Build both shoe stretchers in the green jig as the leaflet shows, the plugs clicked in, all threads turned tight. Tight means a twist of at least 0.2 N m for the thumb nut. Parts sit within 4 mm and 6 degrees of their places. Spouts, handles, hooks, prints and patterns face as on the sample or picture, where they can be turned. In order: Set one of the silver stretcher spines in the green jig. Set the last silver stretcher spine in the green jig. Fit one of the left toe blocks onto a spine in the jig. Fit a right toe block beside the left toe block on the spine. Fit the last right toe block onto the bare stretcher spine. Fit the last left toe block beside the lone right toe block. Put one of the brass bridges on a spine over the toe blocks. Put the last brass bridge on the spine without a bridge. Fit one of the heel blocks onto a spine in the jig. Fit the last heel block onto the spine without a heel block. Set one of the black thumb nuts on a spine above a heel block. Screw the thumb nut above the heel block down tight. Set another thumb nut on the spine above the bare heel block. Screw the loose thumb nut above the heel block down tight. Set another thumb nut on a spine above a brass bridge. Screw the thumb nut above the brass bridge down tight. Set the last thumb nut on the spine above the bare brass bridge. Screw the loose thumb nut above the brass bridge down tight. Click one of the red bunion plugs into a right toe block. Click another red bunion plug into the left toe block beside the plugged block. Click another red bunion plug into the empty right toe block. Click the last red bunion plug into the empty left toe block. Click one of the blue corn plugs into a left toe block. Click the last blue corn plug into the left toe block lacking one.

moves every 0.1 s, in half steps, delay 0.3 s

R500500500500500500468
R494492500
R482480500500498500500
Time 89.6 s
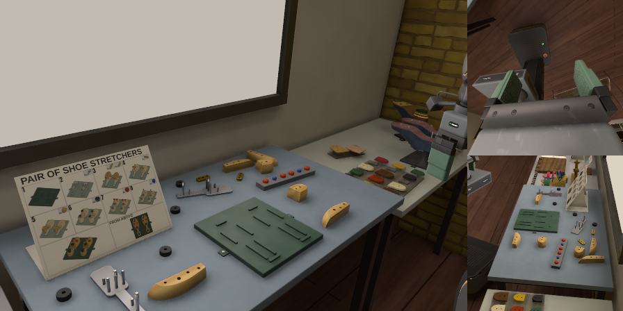C524 R608568404500600499593500537094e581492328

R454474501502494502500
R420480502502488502500
R392490501502484502500
R374496501502480502500
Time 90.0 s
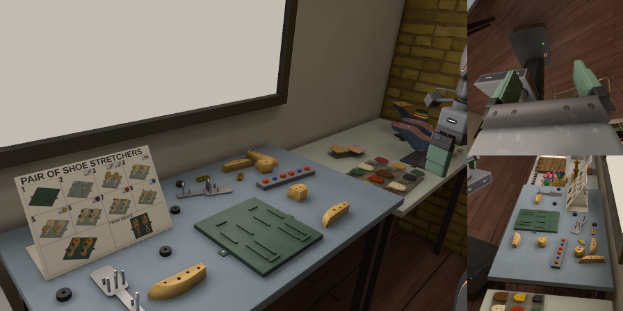C524 R605565404500600499592500538087e581491327

R368500500504478504500
R366500500504478504500
R364500500504478504500
R364500502504480504500
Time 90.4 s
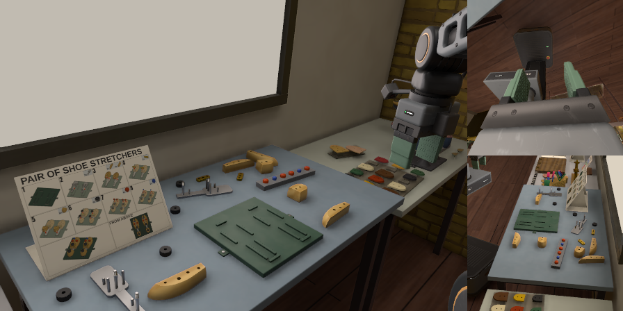C524 R583563405499600501587500549062e578491322

R366500502504480504500
R364500502504482504500
R366500500504484504500
R364502502504486504500
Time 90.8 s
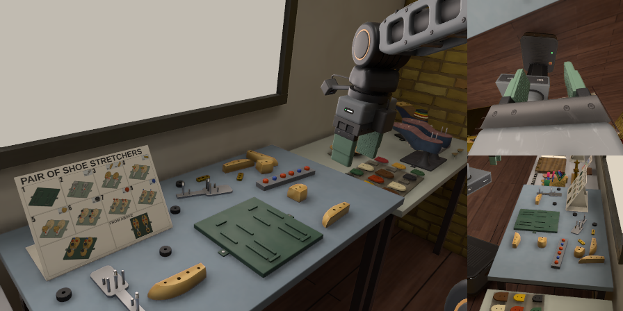C524 R555563405497600504579500561062e576491322

R364512502504488504500
R364526502504490504500
R366548502504492504500
R364572504504494504500
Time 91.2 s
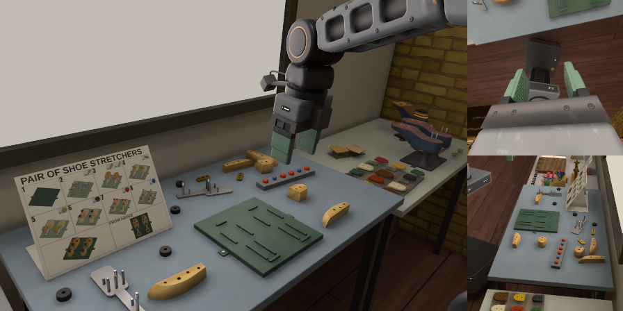C524 R527563405495600506572499570062e571492329

R364590504502496504500
R362598502502498504500
R362600502504500506500
R364600502504502506500
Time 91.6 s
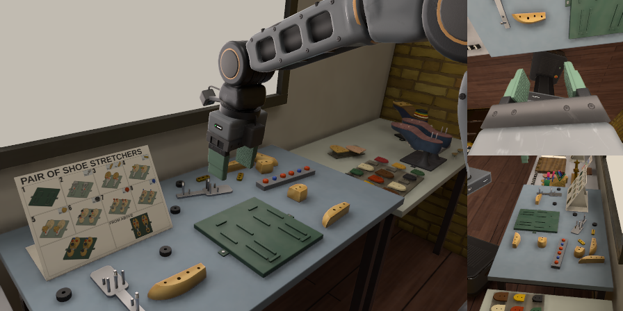C524 R500574406493599508568499573062e559496339

R364598502504504506500
R364598502504504504500
R370600503504506504500
R384598503502506504500
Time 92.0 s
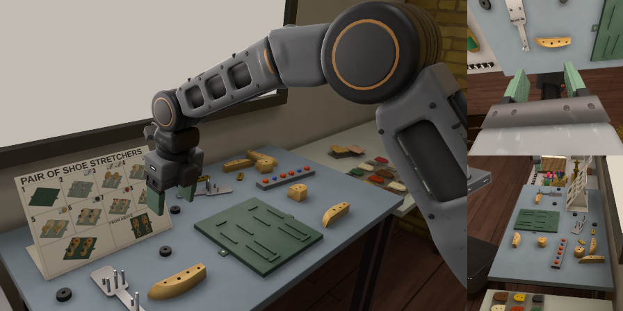C524 R472594406490599510568499573062e539509349

R412594504502504504500
R442590502502502504500
R472568503
R492540502
